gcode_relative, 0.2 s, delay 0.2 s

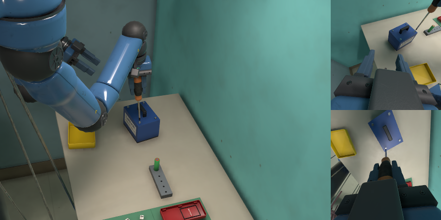R 421 168 251, 9 0 -100, 99 -14 9, 30. L 314 403 210, 74 -38 -56, -51 -86 -10, 55. Base. Camera 67 -898 1076, 31 71 -63, 94 -34 9

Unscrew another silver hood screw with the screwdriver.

T1 G91 G1 X0.1 Y0.5 Z0.4 A2.6 B0.4 C-25.5 S0.3
